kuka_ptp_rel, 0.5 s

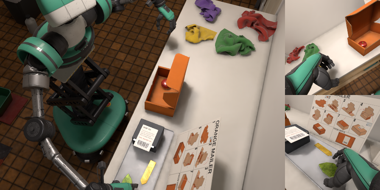R joints 64 54 -46 48 107 -69 -33, 598 -423 839, -14 40 -91, 94 34 0, 49, tips 15 3 124, 15 91 126, 6 43 75, -10 41 66, -22 39 60. L joints -6 45 43 132 68 -97 19, 376 378 953, -6 -22 -97, -100 -6 7, 41, tips 15 -19 124, 21 -75 125, 4 -75 126, -13 -76 122, -28 -78 109. Torso joints 214. Base. Camera 815 -678 2073, -25 47 -84, 88 48 0

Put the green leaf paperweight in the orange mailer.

R: PTP_REL {A1 0.09, A2 -1.36, A3 0.08, A4 -2.53, A5 -0.17, A6 0.04, A7 -1.71}
L: GRIP(41.5)
